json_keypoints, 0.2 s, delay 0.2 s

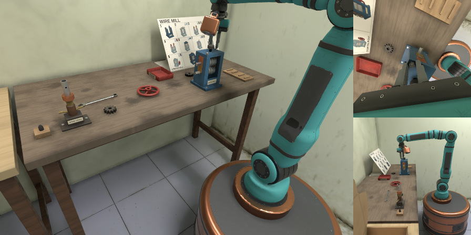R 540 147 990, 0 0 -100, -50 -86 0, 21. Base. Camera -460 533 1257, 81 -18 -55, -18 -98 4
{"arm": {"points": [539.9, 147.5, 1110.4, 550.7, 165.0, 990.4, 530.2, 129.7, 990.4]}, "base": [0.0, 0.0, 0.000]}

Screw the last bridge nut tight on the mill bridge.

{"arm": {"points": [540.4, 148.2, 1111.0, 545.6, 156.7, 991.0, 535.6, 139.3, 991.1]}}
